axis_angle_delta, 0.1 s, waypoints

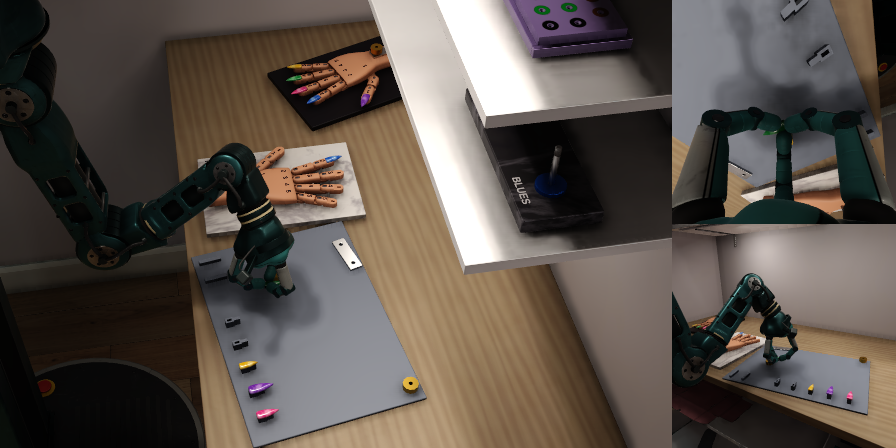R 414 -81 42, 0 -1 -100, -55 83 0, 8, tips 0 -13 137, 9 5 136, -12 7 137. Base. Camera 336 -1238 1389, 12 69 -72, 99 -16 0

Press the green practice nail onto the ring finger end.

position: 3.4 4.9 0.0; rotation: 0.55 -0.16 -0.82 0.5; gripper: 0.0; thumb: 0.0 0.2 -0.2; index: -0.1 -0.1 -0.1; middle: 0.4 -0.1 -0.3
base: 0.0 0.0 0.0
